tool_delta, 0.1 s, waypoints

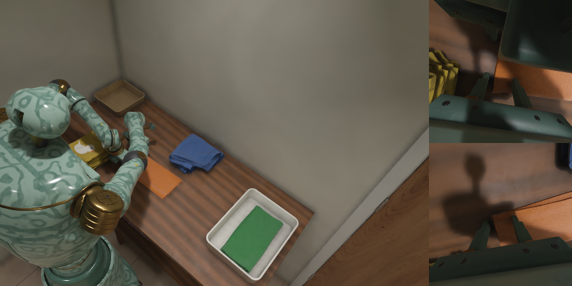R -239 1232 979, 6 99 -11, 79 -11 -60, 48. L -291 1231 911, 21 97 10, 79 -11 -60, 48. Base. Camera 1249, 8 75 66, 99 -10 0

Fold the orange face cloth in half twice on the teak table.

R500500501500499500500 L501501502 B499499500
